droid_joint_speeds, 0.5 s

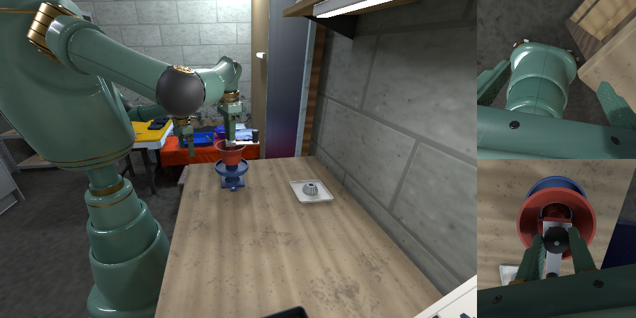R joints 55 58 -60 109 109 -114 94, 416 -305 196, 0 1 -100, 19 98 1, 30. L joints 23 -5 -48 88 61 -132 99, 348 -22 55, 0 0 -100, 0 -100 0, 110. Torso joints 470. Base. Camera 46 -913 473, 49 74 -46, 83 -56 -3

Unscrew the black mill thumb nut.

[-0.13, -0.04, 0.17, 0.01, 0.01, -0.12, -1.98, 0.86, 0.00, 0.00, 0.00, 0.00, 0.00, 0.00, 0.00, 0.00, 0.000, 0.000, 0.000, 0.000]
